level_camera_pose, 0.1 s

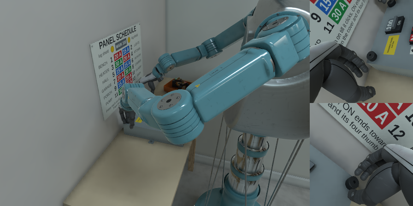R -61 541 993, -3 100 2, -92 -3 39, 30, tips 15 24 124, 24 69 126, 6 70 125. L -126 523 719, -1 100 0, 53 1 -85, 31, tips 15 -24 124, 24 -69 125, 6 -70 125. Base. Camera 631, -2 51 86, 100 3 0
R485635498497600502408497539030t500500500i500500500m500500500 L469631430499600500553501415031t500500500i500500500m500500500 B500500500

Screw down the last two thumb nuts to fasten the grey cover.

R485635498497600501400497498030m500499500 L468631427500600500553500415031i500499500
